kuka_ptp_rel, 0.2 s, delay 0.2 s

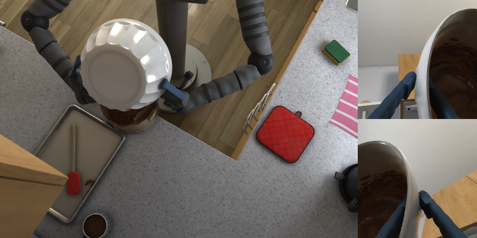R joints 59 48 -82 94 -83 -121 -7, 488 -223 1233, -9 20 98, 2 -98 21, 5. L joints 62 26 -86 88 -87 -100 -14, 535 29 1232, 8 -26 96, -33 -92 -22, 6. Camera 883 115 2120, -26 -2 -97, -10 100 0

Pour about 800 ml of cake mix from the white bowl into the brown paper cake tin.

R: PTP_REL {A1 0.04, A2 0.22, A3 -0.24, A4 0.55, A5 0.45, A6 1.07, A7 -0.71}
R: GRIP(0.0)
L: PTP_REL {A1 0.04, A2 0.24, A3 -0.17, A4 0.82, A5 0.77, A6 1.14, A7 -1.33}
L: GRIP(0.1)
